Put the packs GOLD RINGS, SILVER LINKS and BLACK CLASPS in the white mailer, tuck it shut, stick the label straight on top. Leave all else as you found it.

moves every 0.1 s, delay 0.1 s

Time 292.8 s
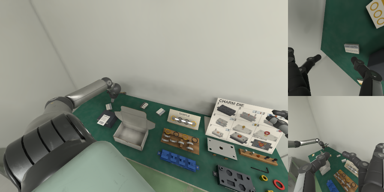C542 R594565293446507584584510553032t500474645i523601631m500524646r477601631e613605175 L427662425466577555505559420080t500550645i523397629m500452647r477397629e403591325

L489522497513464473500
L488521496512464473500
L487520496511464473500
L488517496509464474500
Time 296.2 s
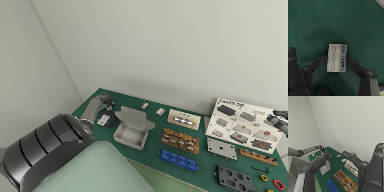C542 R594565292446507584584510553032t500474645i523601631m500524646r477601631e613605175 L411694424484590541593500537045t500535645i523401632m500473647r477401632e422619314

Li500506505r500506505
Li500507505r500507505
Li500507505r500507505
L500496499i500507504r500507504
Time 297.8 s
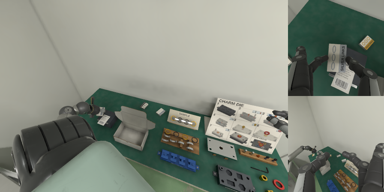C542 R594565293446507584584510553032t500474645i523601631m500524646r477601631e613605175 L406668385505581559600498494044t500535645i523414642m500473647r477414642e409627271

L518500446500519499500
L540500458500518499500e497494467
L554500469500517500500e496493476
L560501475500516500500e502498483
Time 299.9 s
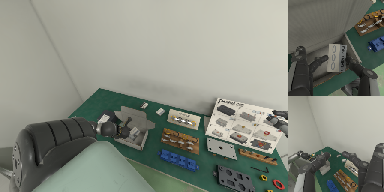C542 R594565293446507584584510553032t500474645i523601631m500524646r477601631e613605176 L476669342544581539567500426044t500535645i523414642m500473647r477414642e412628248

L502516504495488506500
L503525507493482508500
L503529507493482508500
L503531504495487506500
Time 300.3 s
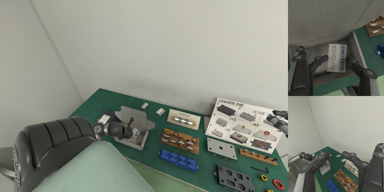C542 R594565293446507584584510553032t500474645i523601631m500524646r477601631e613605176 L477678344529587539580501440044t500535645i523414642m500473647r477414642e418631250

L501529501497494503500e501500495
L499526499
L497522499
L498516499501500500500
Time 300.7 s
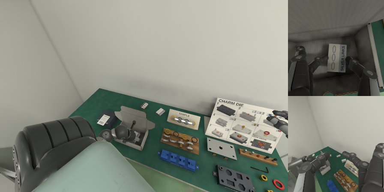C542 R594565293446507584584510553032t500474645i523601631m500524646r477601631e612605175 L477691345522590538585502447044t500535645i523414642m500473647r477414642e421632249

L499507499
hold
hold
hold
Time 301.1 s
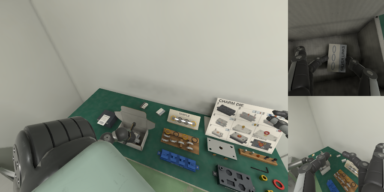C542 R594565293446507584584510553032t500474645i523601631m500524646r477601631e612605175 L477694345522590538585502447044t500535645i523414642m500473647r477414642e419631248

hold
hold
L499500501
hold
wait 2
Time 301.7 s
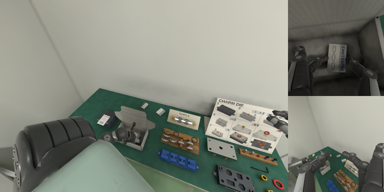C542 R594565293446507584584510553032t500474645i523601631m500524646r477601631e613605175 L477694345522590538585502447044t500535645i523414642m500473647r477414642e419631248

L498500499t500492499m500513497
L497500498t500497500i500499500m500504499r500499500
Lt500501500m500499500
L499498499
L500490500t500501500i500500501r500500501
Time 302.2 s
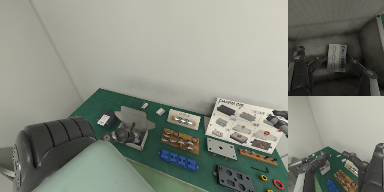C542 R594565293446507584584510553032t500474645i523601631m500524646r477601631e613605175 L476694345522590538585502447047t500536645i523414642m500471647r477414642e419631248

L501480501t500501500i500502501m500499500r500502501
L499469500501500499500t500503500i500495497m500495500r500495497e508504502
L495462499503501497500t500506500i500493496m500491500r500493496e505502499
L492463495509503492500t500509500i500486490m500489500r500486490e495492477
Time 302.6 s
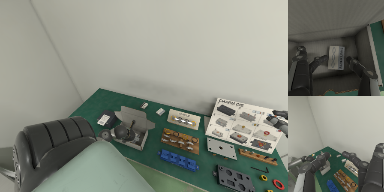C542 R594565293446507584584510553032t500474645i523601631m500524646r477601631e612605175 L477686345522589539585502447050t500537645i523416643m500470647r477416643e421632248

L489467494515504488500t500511500i500491493m500488500r500491493e487482459
L476475503514504490500t500512500i500492494m500489500r500492494e479480472
L463484516510504493500t500507500i500493494r500493494e473484497
L454494527505503496500e469487517
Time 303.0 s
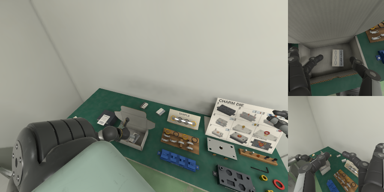C542 R594565293446507584584510553032t500474645i523601631m500524646r477601631e612605176 L471671345536578552582501443074t500548645i523403634m500456647r477403634e416626237

L448499532501502498500t500500499e468488528
L447500534500502500500
L446499533500502500500t500499500
L447498531500502500500
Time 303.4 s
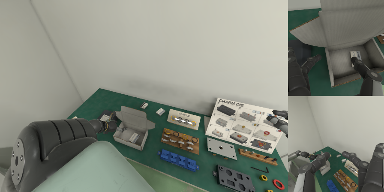C542 R594565293446507584584510553032t500474645i523601631m500524646r477601631e613605175 L451670358541574553579500439080t500550645i523398629m500453647r477398629e403621247

L449498531500502500500
L455499537500503501500
L465499544500503501500
L485500551500502501500
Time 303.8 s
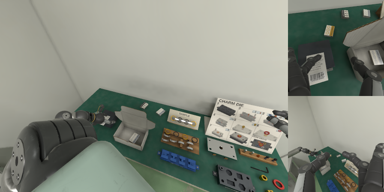C542 R594565293446507584584510553032t500474645i523601631m500524646r477601631e613605176 L429669374543574552577500436079t500550645i523398629m500453647r477398629e393615263

L505502555499502501500
L523507552497502503500
L534513545494503506500
L539519534491502509500
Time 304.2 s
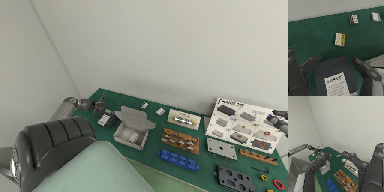C542 R594565293446507584584510553032t500474645i523601631m500524646r477601631e613605175 L430671397544576548574500433079t500550645i523398629m500453647r477398629e394612288

L541522526489502511500
L534521517490502510500
L524514511493501507500
L513507505497501504500
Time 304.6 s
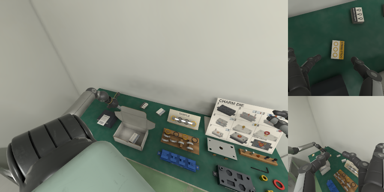C542 R594565292446507584584510553032t500474645i523601631m500524646r477601631e613605175 L445681409534588534572500430079t500550645i523398629m500453647r477398629e405608312

hold
L500498498500500500500
hold
hold
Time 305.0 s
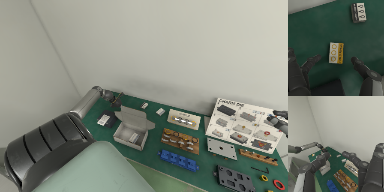C542 R594565292446507584584510553032t500474645i523601631m500524646r477601631e613605175 L449683411531590531571500430079t500550645i523398629m500453647r477398629e409608316

hold
hold
L501499498
L501498497
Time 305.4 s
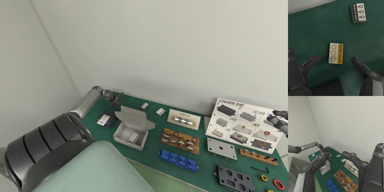C542 R594565292446507584584510553032t500474645i523601631m500524646r477601631e613605175 L449683411531590531571500430079t500550645i523398629m500453647r477398629e409608316

hold
hold
hold
L502506500t500499500m500501500
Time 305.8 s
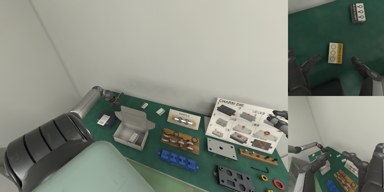C542 R594565292446507584584510553032t500474645i523601631m500524646r477601631e613605175 L449683411531590531571500430079t500550645i523398629m500453647r477398629e409608316

L503513501t500496500m500504500
L503518502t500492500m500507500
L503519502t500489500m500510500
L503517502t500491500m500511500
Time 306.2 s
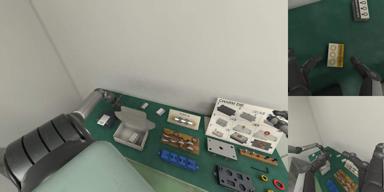C542 R594565292446507584584510553032t500474645i523601631m500524646r477601631e613605175 L450689412531590531571500430070t500545645i523398629m500457647r477398629e412609317

L503513501t500493500m500512500
L502507500t500492500m500512500
Lt500490500m500505500
L500499498t500499499m500502499
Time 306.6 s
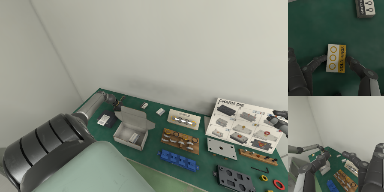C542 R594565292446507584584510553032t500474645i523601631m500524646r477601631e613605175 L451694413531590531572500430048t500536645i523398629m500470647r477398629e416611319

Lt500498499i500502502m500507498r500502502
Lt500495498i500506505m500514496r500506505
Lt500491498m500516496
Li500506505m500514496r500506505
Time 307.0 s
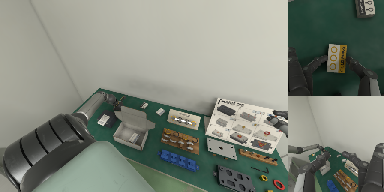C542 R594565292446507584584510553032t500474645i523601631m500524646r477601631e613605175 L451694413531590531572500430045t500535645i523401632m500472646r477401632e416611319

Lt500489498i500506505m500515496r500506505
Li500506505r500506505
Li500506504r500506504
L500496499
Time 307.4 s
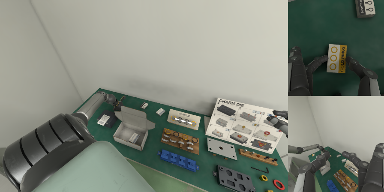C542 R594565292446507584584510553032t500474645i523601631m500524646r477601631e613605175 L451694413531590531572500430045t500535645i523408638m500472646r477408638e416611319

L499484499i500503502r500503502
L497470499i500505503r500505503
L490459499502499499500
L480455496503498497500
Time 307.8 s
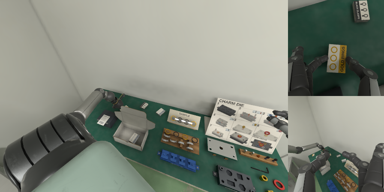C542 R594565292446507584584510553032t500474645i523601631m500524646r477601631e613605175 L450686413531590532572500430045t500535645i523413641m500472646r477413641e413609318

L469458487504497496500
L461464477504497496500i500502501r500502501
L464479461503497497500
L469492447501496499500
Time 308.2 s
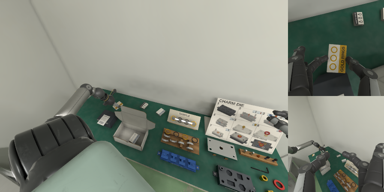C542 R594565292446507584584510553032t500474645i523601631m500524646r477601631e613605175 L436669406534586538574500433045t500535645i523416643m500472646r477416643e400606308

L472498441500496500500i500502501r500502501
L474499440500497500500
L479500439500497500500
L488500440500496500500
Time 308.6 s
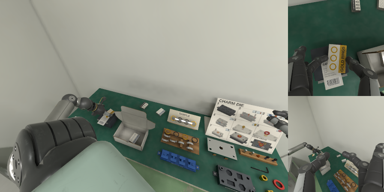C542 R594565293446507584584510553032t500474645i523601631m500524646r477601631e613605175 L425668381532586541578501437045t500535645i523418643m500472646r477418643e391610282

L510501445500496500500e503506446
L534500455500496500500
L551500464499496500500
L559500473499497499500
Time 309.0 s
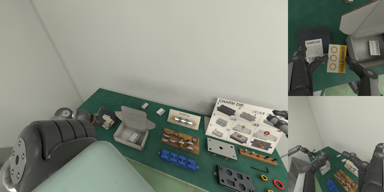C542 R594565293446507584584510553032t500474645i523601631m500524646r477601631e613605176 L432669359529586543582501443045t500535645i523418644m500472646r477418644e392613259

L562500477500497499500
L561500478500497500500
L558500478500497500500
L556499479500497499500
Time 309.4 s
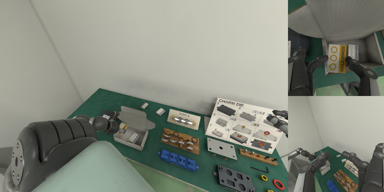C542 R594565293446507584584510553032t500474645i523601631m500524646r477601631e613605176 L458669349527586544585501447045t500535645i523418644m500472646r477418644e400621253

L545499483
L533499487500499499500
L517500493
hold
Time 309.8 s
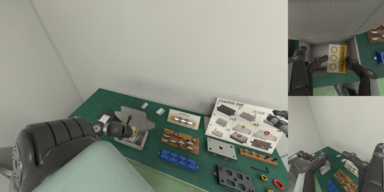C542 R594565293446507584584510553032t500474645i523601631m500524646r477601631e612605176 L476669342526586545586500450045t500535645i523418644m500472646r477418644e410627252

L499500499
hold
hold
hold
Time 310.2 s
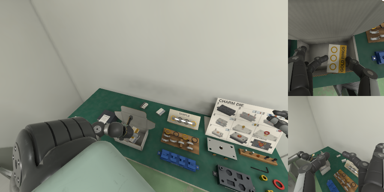C542 R594565293446507584584510553032t500474645i523601631m500524646r477601631e613605175 L477669342526586544586500450045t500535645i523418644m500472646r477418644e411628251

L498500500
hold
L498500500
hold
hold
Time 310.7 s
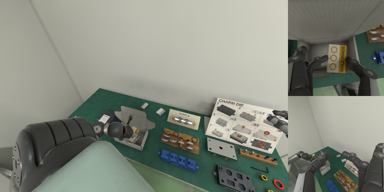C542 R594565293446507584584510553032t500474645i523601631m500524646r477601631e613605176 L476670342526586544586500449045t500535645i523418644m500472646r477418644e411628251

hold
L500509502499505502500
L500519505497510504500
L500526506496511504500
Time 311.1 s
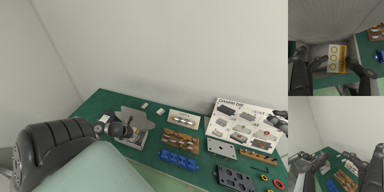C542 R594565293446507584584510553032t500474645i523601631m500524646r477601631e613605176 L476673343527587542584501445045t500535645i523418644m500472646r477418644e411628253

L500528506497510504500
L500527503498507503500
L500524500499504501500
L500520499
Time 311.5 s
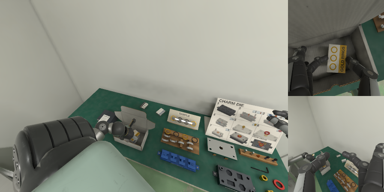C542 R594565293446507584584510553032t500474645i523601631m500524646r477601631e613605175 L477685345527590535576502435045t500535645i523418644m500472646r477418644e411629258

L499515499
L499508499
hold
hold
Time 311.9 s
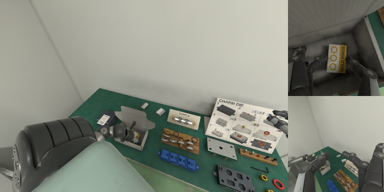C542 R594565293446507584584510553032t500474645i523601631m500524646r477601631e613605176 L477690345527590534575502434045t500535645i523418644m500472646r477418644e411629257

hold
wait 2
L499500499t500494499m500507499
L498500498t500500499m500501500
L498500498t500501500m500499500
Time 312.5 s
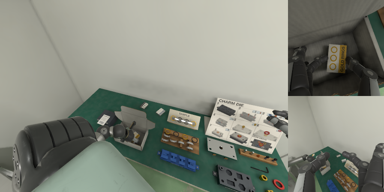C542 R594565293446507584584510553032t500474645i523601631m500524646r477601631e613605175 L477691345527590535576502434045t500535645i523418644m500472646r477418644e411629256

L498498499t500501500
L499489500t500501500
L499478501501500499500t500501500m500500499
L497468499504501495500t500505500i500493496m500493500r500493496
